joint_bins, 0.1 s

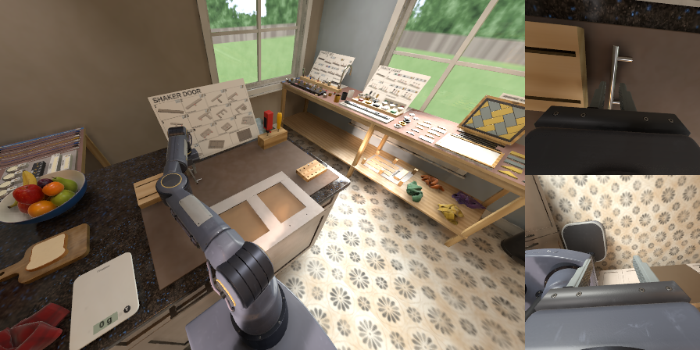R joints 42 -30 14 128 -12 71 -26, 201 -329 1122, 0 -1 -100, 0 -100 1, 75. L joints 102 65 91 30 93 -94 -161, 93 827 958, -3 0 -100, 100 0 -3, 24. Torso joints 580. Base. Head 55 45. Camera 17 69 1597, 41 58 -70, 82 -57 0

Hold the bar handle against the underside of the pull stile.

128 128 128 128 128 128 128 173 128 130 127 128 128 130 128 55 128 128 128 128 128 128
